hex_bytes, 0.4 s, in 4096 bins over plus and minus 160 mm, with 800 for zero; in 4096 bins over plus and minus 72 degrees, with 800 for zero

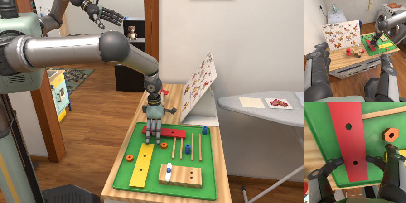R 14 637 900, 7 100 -5, -24 -3 -97, 48, tips 0 -35 133, 23 80 145, 0 31 135, -23 90 140. L -213 212 1261, 79 48 -39, -47 6 -88, 126, tips 0 76 145, 23 -74 147, 0 -74 147, -23 -74 147. Base. Camera 659, -1 47 88, 100 1 0

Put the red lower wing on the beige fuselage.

82280F67B800800800BB2800800800800800800800800800800800800800800800800800800000800800800800800800800800800800800800800800800
